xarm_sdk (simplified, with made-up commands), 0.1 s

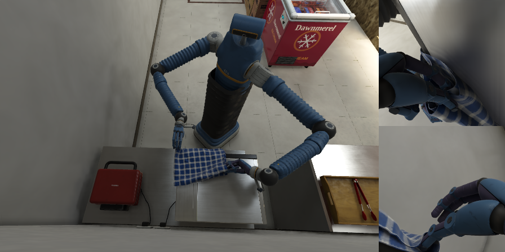R 798 281 1230, 67 67 -31, 22 22 95, 35, tips 15 17 144, 23 67 142, 6 67 142, -11 67 137. L 684 566 1242, 79 -51 -34, 61 67 42, 0, tips 15 -38 144, 23 -51 142, 1 -43 141, -10 -35 58. Camera 1007 640 2267, -30 -37 -88, -77 64 0
right.set_servo_cartesian([797.6, 281.3, 1229.8, 108.1, 0.0, 134.8])
right.set_gripper_position(257)
right.move_thumb(15.2, 17.1, 144.4)
right.move_index(22.8, 67.3, 142.1)
right.move_middle(6.0, 67.2, 142.0)
right.move_ring(-10.7, 67.3, 137.1)
left.set_servo_cartesian([684.4, 566.3, 1242.0, 128.8, 57.1, 91.5])
left.set_gripper_position(0)
left.move_thumb(15.2, -37.9, 143.8)
left.move_index(23.3, -50.6, 141.5)
left.move_middle(1.3, -42.7, 140.9)
left.move_ring(-9.5, -35.3, 58.0)

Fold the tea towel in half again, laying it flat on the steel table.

right.set_servo_cartesian([777.1, 264.8, 1229.9, 108.1, 0.0, 134.8])
right.set_gripper_position(264)
right.move_thumb(15.0, 15.7, 143.7)
right.move_index(22.7, 67.1, 142.1)
right.move_middle(6.1, 68.0, 142.2)
right.move_ring(-10.6, 66.6, 137.1)
left.set_servo_cartesian([684.2, 566.3, 1242.1, 128.8, 57.1, 91.5])
left.move_thumb(17.4, -68.0, 137.2)
left.move_index(20.1, -36.4, 135.2)
left.move_middle(5.2, -30.8, 133.2)
left.move_ring(-9.5, -35.4, 58.0)
